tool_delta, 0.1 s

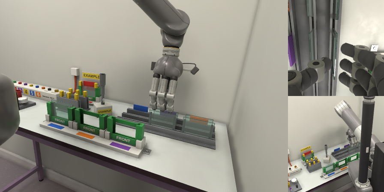R 88 210 584, -4 99 -11, -36 -11 -92, 13, tips 0 -20 176, 30 17 178, 0 17 178, -30 17 178. Camera 328, 2 30 95, 100 -7 0

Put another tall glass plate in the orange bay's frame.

R499501513500499500499t500500500i500500500m500500500r500500499
